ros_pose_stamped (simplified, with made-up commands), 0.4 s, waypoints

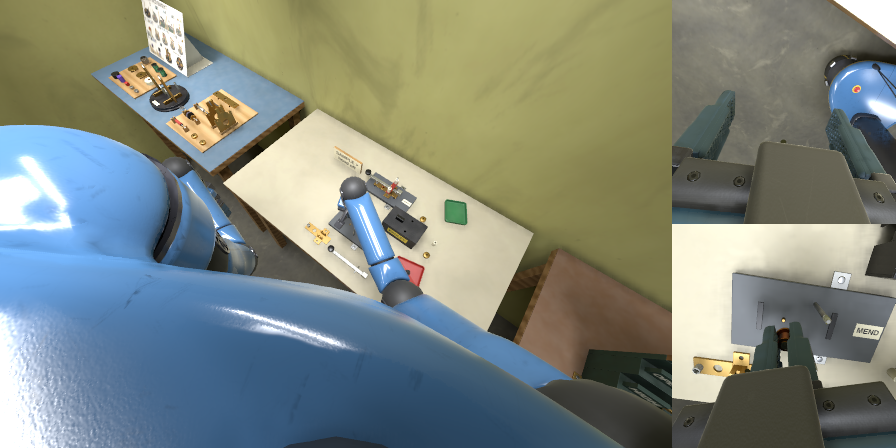R 482 115 101, 17 0 -98, 3 -100 0, 13. L 300 597 122, 0 0 -100, 0 -100 0, 94. Base. Camera 87 24 855, 40 16 -90, 38 -93 0
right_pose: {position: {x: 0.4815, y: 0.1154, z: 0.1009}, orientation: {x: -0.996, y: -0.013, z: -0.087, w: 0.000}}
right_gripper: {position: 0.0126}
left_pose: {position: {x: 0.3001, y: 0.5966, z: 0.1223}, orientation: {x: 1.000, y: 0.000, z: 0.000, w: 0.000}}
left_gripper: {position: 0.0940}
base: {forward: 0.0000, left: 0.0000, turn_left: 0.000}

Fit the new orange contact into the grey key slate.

right_pose: {position: {x: 0.4794, y: 0.1190, z: 0.0552}, orientation: {x: -0.996, y: -0.014, z: -0.087, w: 0.003}}
right_gripper: {position: 0.0000}
left_pose: {position: {x: 0.3003, y: 0.5960, z: 0.1227}, orientation: {x: 1.000, y: 0.000, z: 0.000, w: 0.000}}
base: {forward: 0.0001, left: 0.0000, turn_left: 0.000}
